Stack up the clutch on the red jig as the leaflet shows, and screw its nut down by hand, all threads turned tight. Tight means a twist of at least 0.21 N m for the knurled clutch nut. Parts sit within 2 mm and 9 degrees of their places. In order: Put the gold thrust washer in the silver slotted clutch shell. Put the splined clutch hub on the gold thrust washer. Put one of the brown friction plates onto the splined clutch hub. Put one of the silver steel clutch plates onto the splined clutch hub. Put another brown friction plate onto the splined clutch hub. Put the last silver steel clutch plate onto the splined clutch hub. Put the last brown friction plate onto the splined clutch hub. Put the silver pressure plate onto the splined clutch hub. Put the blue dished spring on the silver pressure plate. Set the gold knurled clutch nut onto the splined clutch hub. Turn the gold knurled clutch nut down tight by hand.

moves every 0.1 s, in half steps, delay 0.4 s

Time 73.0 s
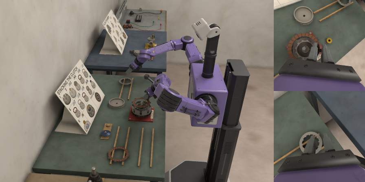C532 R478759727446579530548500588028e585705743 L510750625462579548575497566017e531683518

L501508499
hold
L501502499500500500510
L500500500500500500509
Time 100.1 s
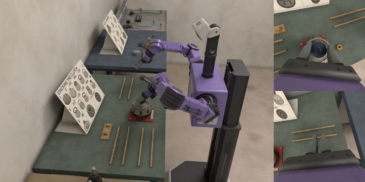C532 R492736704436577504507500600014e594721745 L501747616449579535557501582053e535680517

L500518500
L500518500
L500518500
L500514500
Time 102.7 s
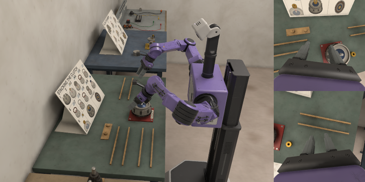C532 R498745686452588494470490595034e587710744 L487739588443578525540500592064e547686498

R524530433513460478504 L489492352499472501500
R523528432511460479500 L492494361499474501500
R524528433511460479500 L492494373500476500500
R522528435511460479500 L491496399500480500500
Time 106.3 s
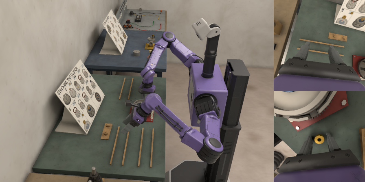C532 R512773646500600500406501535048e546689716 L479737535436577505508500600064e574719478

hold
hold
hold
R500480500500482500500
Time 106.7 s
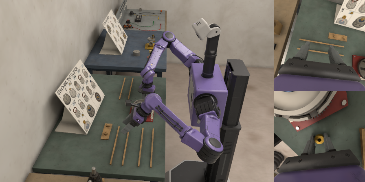C532 R512773646500600500406501535031e546689716 L479737535436577505508500600064e574719478

R499458499500462500500
R499428493500428500500
R497410484500400500500
R492404470500382500500
R487406455500372500500
R481420439500370500500
R476432425500368500500
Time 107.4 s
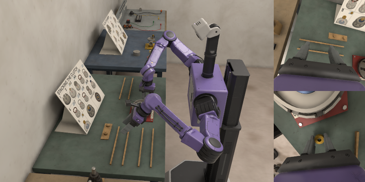C532 R511766645500600500401500511031e548685716 L479737535436577505508500600064e574719478

R474450413500368500500
R473462406500370500500
R475478408497380500500
R477490416497394500500
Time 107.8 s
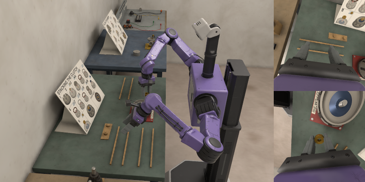C532 R510752639500600500413500451031e548680712 L479736535436577505508500600064e574719478

R480502435497416500500
R486508454499440501500
R492506473499464501500
R497504487499480501500
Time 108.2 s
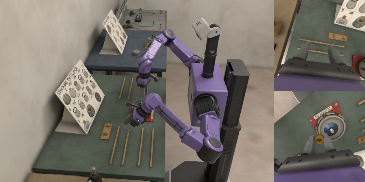C532 R505745625501600501467501406031e542678699 L479737535436577505508500600064e574719478

hold
hold
hold
R500500500
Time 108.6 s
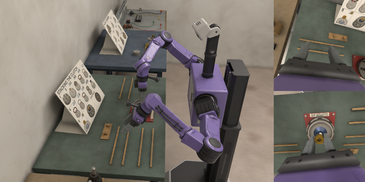C532 R503746615501600500507500400031e537679691 L479737535436577505508500600064e574719478

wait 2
R500502500500494500500
R500504500500486500500
R500508500501476501500
R500512500501470501500
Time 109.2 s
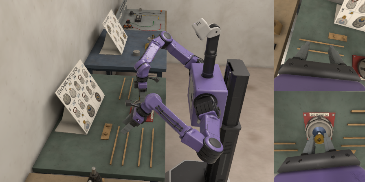C532 R503746615500600499510499401031e537679691 L479737535436577505508500600064e574719478

R500512500501470501500
R501510501500476500500
R501508501500484500500
R501508501500490500500
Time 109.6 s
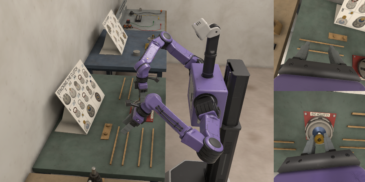C532 R503747615500600500519500402031e537680691 L479737535436577505508500600064e574719478

R500508500
R500510500
R500512500
R500512500
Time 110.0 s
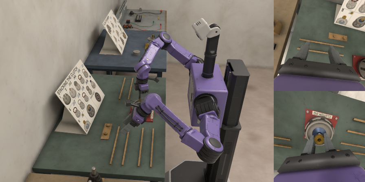C532 R503749615500600500532500405031e536681691 L479737535436577505508500600064e574719478

R500512500
R500510500
R500510500
R500508500
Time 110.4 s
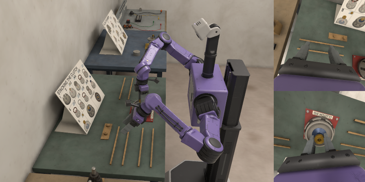C532 R503750615500600500533500406031e536681691 L479737535436577505508500600064e574719478

R500506500
hold
hold
R500500500500544500500
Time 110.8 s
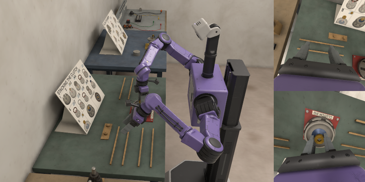C532 R503752615500600500533500406031e535682691 L479737535436577505508500600064e574719478

R500500500500588500500
R500500500500624500500
R500500500500636500500e504492496
R500500500500638500500
R500500500500640500500
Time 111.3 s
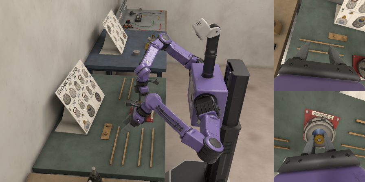C532 R503753615500600500529500404031e535682691 L479736535436577505508500600064e574719478

R500500500500640500500
R500500500500640500500
R500500500500640500500
R500500500500640500500e506490495
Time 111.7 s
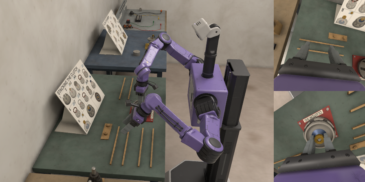C532 R503753615500600500459500409031e536681690 L479737535436577505508500600064e574719478

R500500500500640500500
R501500501500640500500
R501500501500640500500
R501500501500640500500
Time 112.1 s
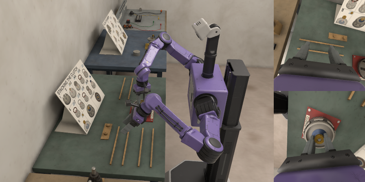C532 R503753615500600500406500465031e536681690 L479737535436577505508500600064e574719478

R501500501500640500500
R501500501500640500500e507486493
R501500501500640500500
R501500501500640500500
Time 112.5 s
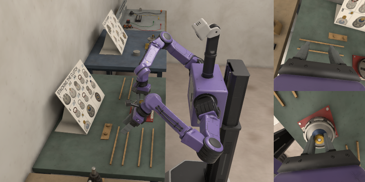C532 R503753615500600500409500542031e537679689 L479737535436577505508500600064e574719478

R501500501500640500500
R501500501500638500500
R501500501500640500500
R500500500500640500500
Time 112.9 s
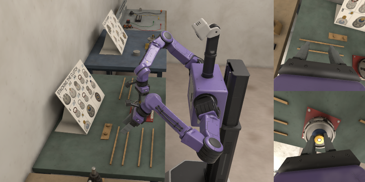C532 R502753615500600500467500594031e538677688 L479736535436577505508500600064e574719478

R500500500500640500500e512482487
R500500500500640500500
R500500500500640500500
R500500500500640500500
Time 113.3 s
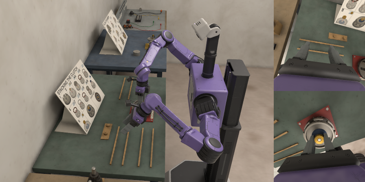C532 R502753615500600500543500590031e539676687 L479737535436577505508500600064e574719478

R500500500500640500500
R500500500500632500500
R500500500500596500500
hold
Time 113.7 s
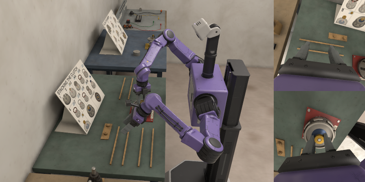C532 R503753615500600500595500533031e541673685 L479737535436577505508500600064e574719478

R500500500500520500500
hold
hold
hold
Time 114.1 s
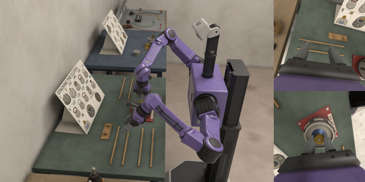C532 R503753615500600500590500457031e543670683 L479736535436577505508500600064e574719478

R500500500500454500510
R500500500500408500509
R500500500500372500500
R500500500500360500500e490514509
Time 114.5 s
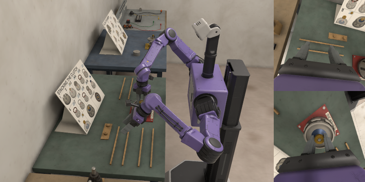C532 R503753615500600500588500453031e543670683 L479736535436577505508500600064e574719478

R500500500500356500500
R500500500500354500500
R500500500500352500500
R500500500500352500500
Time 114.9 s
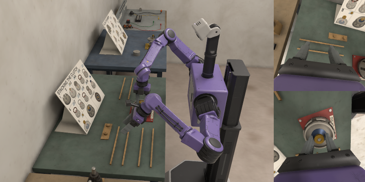C532 R503753615500600500600500490040e541672685 L479737535436577505508500600064e574719478

R500500500500352500500
R501500501500354500500
R500500500500354500500
R501500501500354500500e496508504
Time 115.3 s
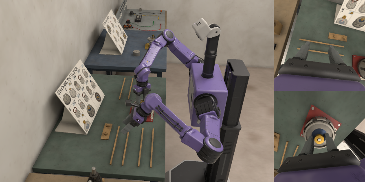C532 R503753615500600500575500566040e540675686 L479737535436577505508500600064e574719478

R500500500500354500500
R500498500500354500500
R500500500500354500500 L500498500
R500500500500352500500
